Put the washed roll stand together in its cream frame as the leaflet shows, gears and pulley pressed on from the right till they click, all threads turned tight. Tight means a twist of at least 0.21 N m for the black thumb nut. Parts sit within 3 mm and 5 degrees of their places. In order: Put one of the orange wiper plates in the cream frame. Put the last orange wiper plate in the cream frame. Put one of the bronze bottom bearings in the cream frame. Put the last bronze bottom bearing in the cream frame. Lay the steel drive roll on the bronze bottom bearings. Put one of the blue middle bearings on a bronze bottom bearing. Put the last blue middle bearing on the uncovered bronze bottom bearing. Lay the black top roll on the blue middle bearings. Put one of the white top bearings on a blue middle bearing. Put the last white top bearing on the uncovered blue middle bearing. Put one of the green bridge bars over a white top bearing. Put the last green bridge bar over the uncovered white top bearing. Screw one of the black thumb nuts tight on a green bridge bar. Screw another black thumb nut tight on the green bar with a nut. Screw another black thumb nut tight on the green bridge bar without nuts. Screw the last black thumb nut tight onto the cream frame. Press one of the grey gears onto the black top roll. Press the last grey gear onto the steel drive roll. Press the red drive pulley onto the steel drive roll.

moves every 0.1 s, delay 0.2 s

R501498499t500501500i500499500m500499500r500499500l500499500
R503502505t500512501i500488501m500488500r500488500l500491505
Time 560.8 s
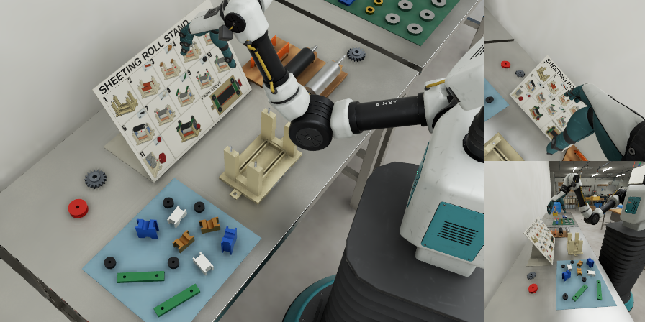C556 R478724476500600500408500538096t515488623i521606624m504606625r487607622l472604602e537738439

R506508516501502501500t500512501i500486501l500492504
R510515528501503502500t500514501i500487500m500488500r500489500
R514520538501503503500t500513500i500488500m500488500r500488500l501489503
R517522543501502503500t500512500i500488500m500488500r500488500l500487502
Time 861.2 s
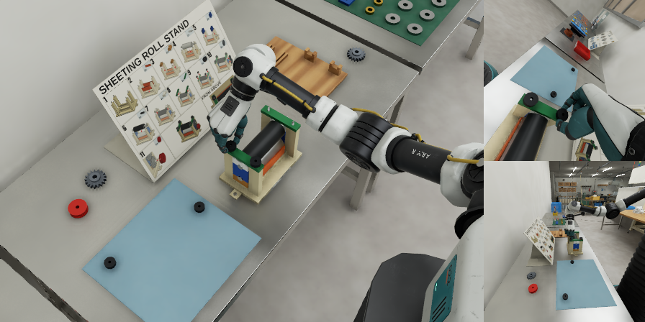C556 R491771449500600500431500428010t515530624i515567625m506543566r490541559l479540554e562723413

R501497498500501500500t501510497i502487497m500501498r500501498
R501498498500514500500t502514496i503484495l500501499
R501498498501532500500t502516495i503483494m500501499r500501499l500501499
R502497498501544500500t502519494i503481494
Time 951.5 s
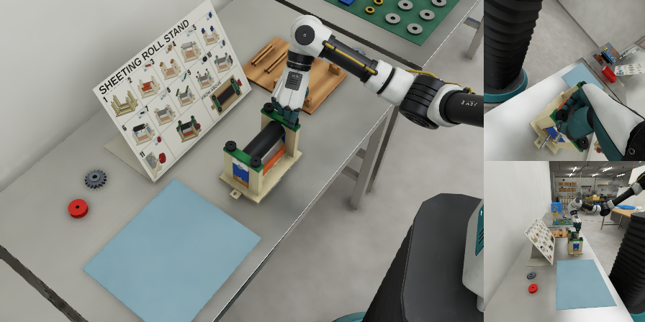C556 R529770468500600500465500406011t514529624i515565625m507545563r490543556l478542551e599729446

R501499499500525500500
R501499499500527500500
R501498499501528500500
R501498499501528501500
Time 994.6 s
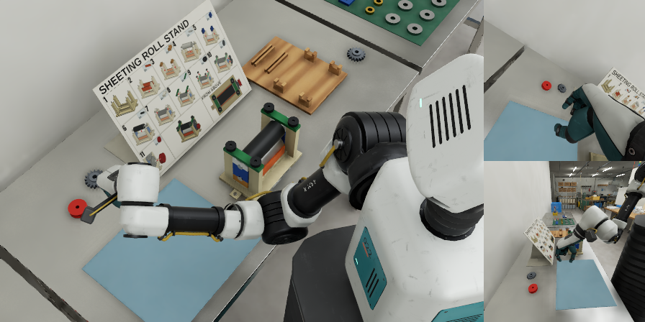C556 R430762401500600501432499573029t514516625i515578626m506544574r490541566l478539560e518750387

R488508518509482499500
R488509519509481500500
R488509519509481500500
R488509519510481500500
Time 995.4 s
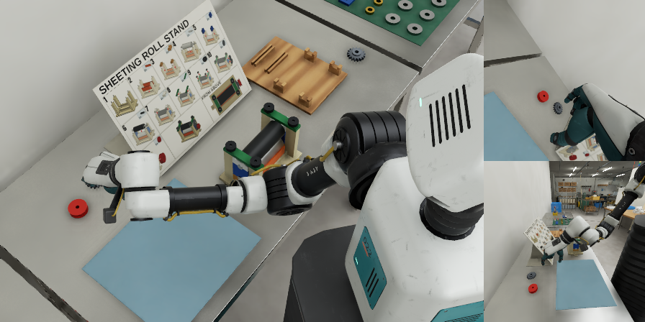C556 R419770417496597525406488530048t514504625i515589626m506544574r490541566l478539560e522747403

R489509519509482499500
R489509519509482500500
R489509519509481500500
R488509519510481500500
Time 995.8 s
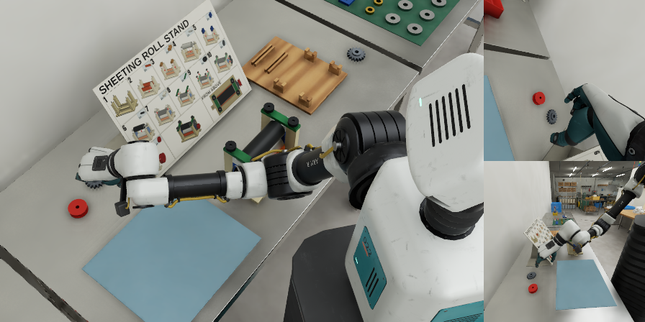C556 R414774425489593535401487503048t514504625i515589626m506544574r490541566l478539560e522744410

R488509519510481500500
R489509519509482500500
R489509520509482499500
R489509519509482499500
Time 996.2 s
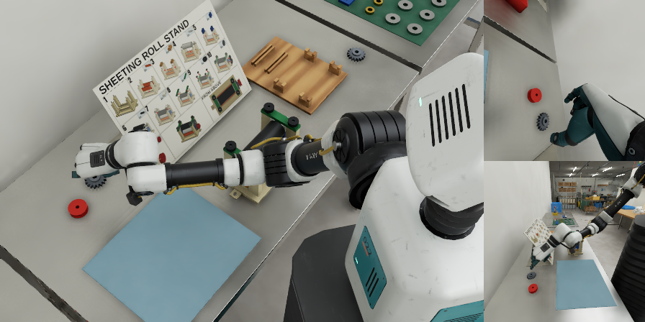C556 R408779434479588543404489476048t514504625i515589626m506544574r490541566l478539560e520741415

R489509519509482500500
R490511518508483500500
R493514514507487500500
R496517508505491500500
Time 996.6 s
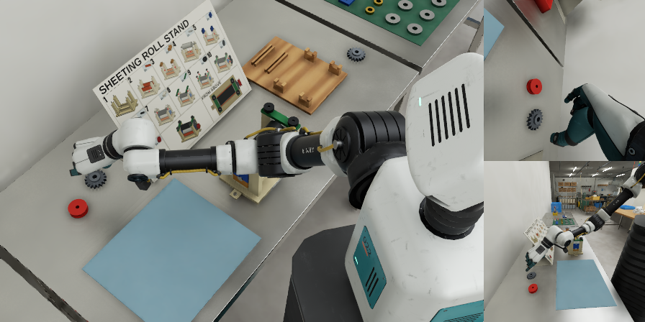C556 R403783442469582547413495451048t514504625i515589626m506544574r490541566l478539560e516737418

R499512502
hold
R501498499
hold
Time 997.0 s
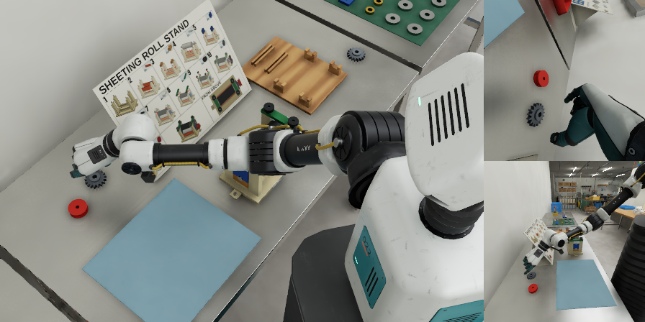C556 R401789446463580548418498442048t514504625i515589626m506544574r490541566l478539560e513736417

hold
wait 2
R502511501
R503524502500500499500
R503533501
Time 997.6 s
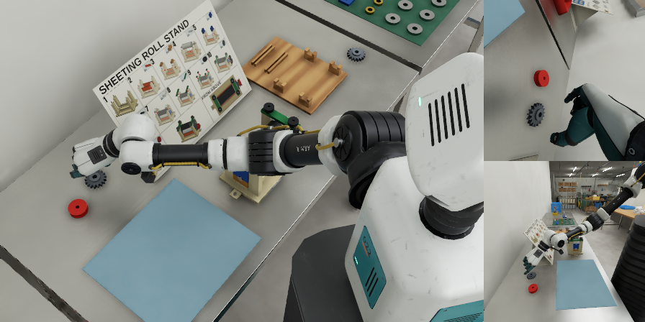C556 R401790446463580548418497442048t514504625i515589626m506544574r490541566l478539560e512736416

R501532499
R501527498
R501519498
R502508499
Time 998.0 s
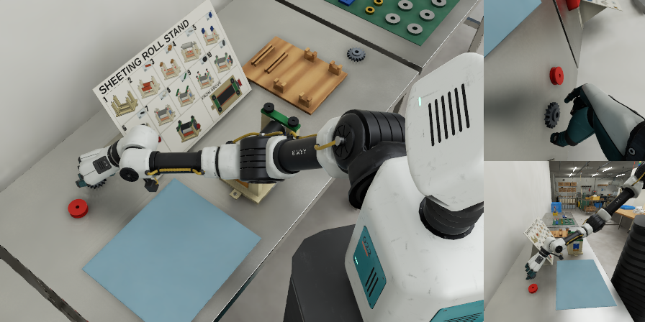C556 R401804446464580548418498442048t514504625i515589626m506544574r490541566l478539560e507736411

R502501499
Rt502501500
Rt503502500i500496500
hold
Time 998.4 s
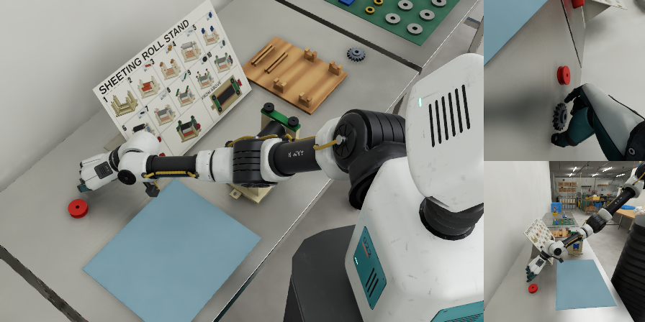C556 R401806446464580548418498442047t512504625i515589626m506544574r490541566l478539560e505736409

Rt502503500i500496500
Ri500496500
Ri500496500
Rt503504500i501496500
Ri501496500
Ri501495500
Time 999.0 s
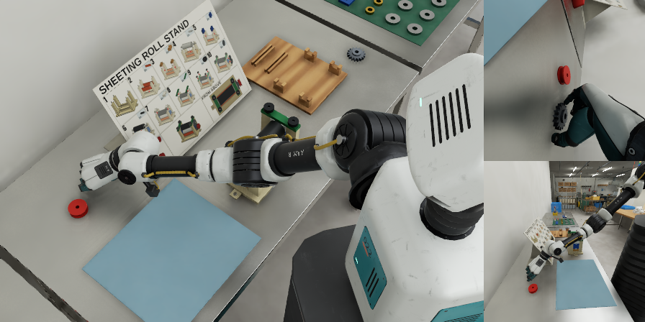C556 R401806447464580548418498442042t513506624i515583625m506544574r490541566l478539560e505736409

Rt502504500i500495500
Rt502504500i500495500
Rt502505500i501500500
Rt502505500i500501500
Rt502505500
Rt502505500
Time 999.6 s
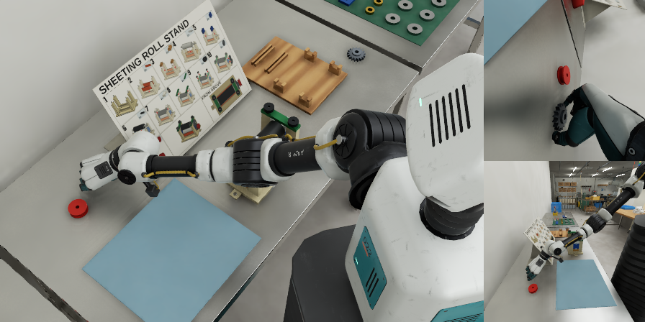C556 R401806447464580548418498442037t513511624i514580625m506544574r490541566l478539560e505736409

Rt503505500
Rt503505500
Rt503504500i501496500
Rt503511500i502488499m500500498r500500498l501500498
Rt503519498i502480497m500500497r500500497
Rt503521497i502480496m500500497l501500497
Rt503523496i502480496m500500497r500500497
Ri502481496m500500497r500500497l501500497
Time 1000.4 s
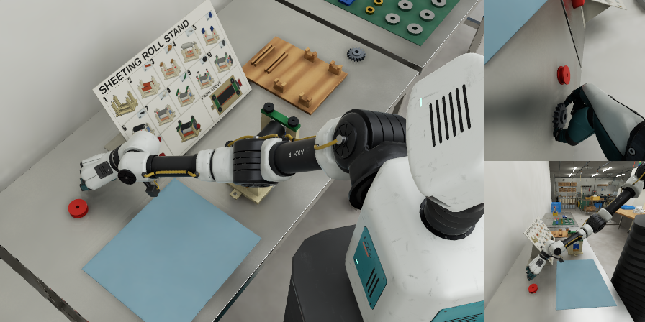C556 R401806446464580548418498442030t513515624i515576625m506544571r490541563l479539557e505736409

Rm500500497
Rm500500497r500500497l500500498
Rt504521496m500500497l500500498
hold
R502494498m500500497r500501498l500501498
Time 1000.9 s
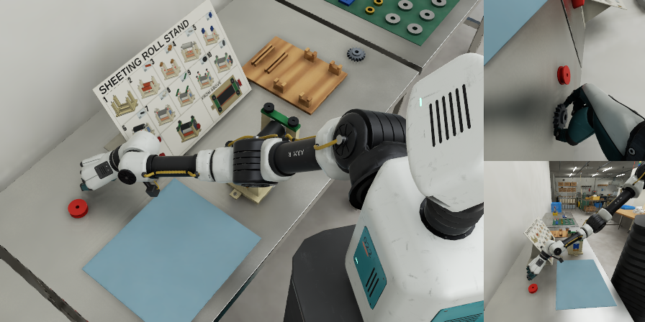C556 R401806446464580548418498442030t512515624i515576625m506544566r490540559l479539554e505736409

R502483498
R502473499
R502467499t501521496m500501499r500501499l500501499
R506462500t501522496i503480496
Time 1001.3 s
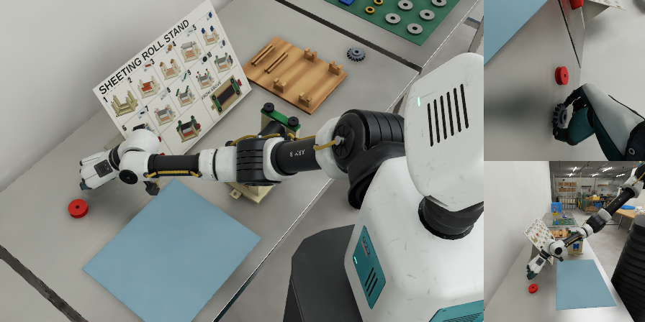C556 R401802446464580548418498442030t515515624i515576625m506544564r490541557l479540552e508737412

R509454500
R512447502t500522496r499501499l500501499
R514443502
R515442502
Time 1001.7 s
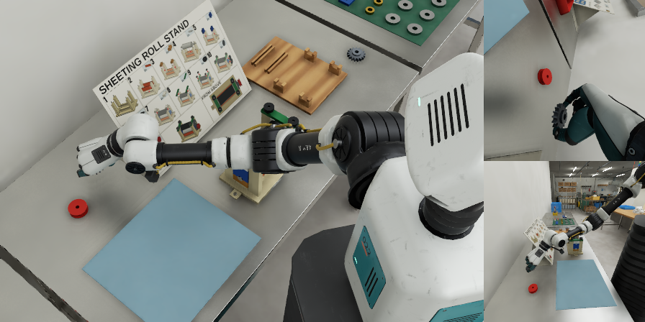C556 R404785447464580548418498442030t515515624i516576625m506545563r490542556l478541551e517736421

R514441502
R514441502
R513443502
R512449501
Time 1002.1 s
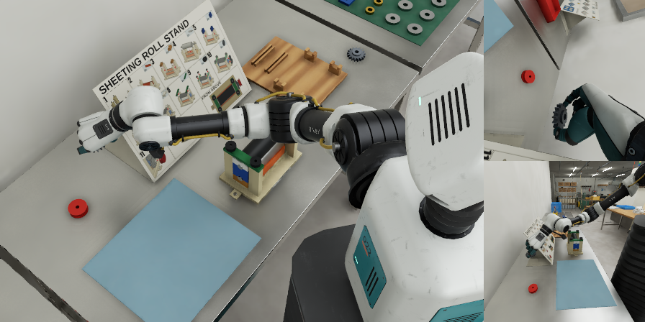C556 R410762448464580548418498442030t514516624i516576625m506545563r489543556l478542551e526724437

R510458501
R507472500
R503486499
hold
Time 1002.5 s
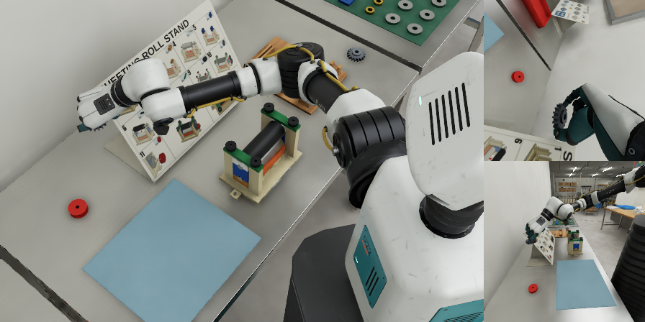C556 R414746449464580548418498442030t513516624i516576625m506545563r489543556l478542551e529704451

hold
hold
hold
B496499499
B488498497
